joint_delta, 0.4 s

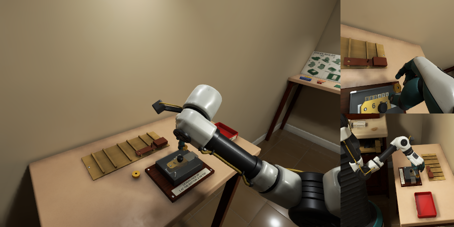R joints 6 18 110 -15 -96 58, 421 -398 953, 3 0 -100, 49 -87 2, 22, tips 14 21 124, 15 73 125, 7 43 70, -10 41 60, -22 40 55. Torso joints 429. Base. Camera 276 65 1313, 33 -82 -47, -90 -42 9

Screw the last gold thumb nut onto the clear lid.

R485512534572558376501t500499500i500500500m499501504r500499506l501499505 B500500500
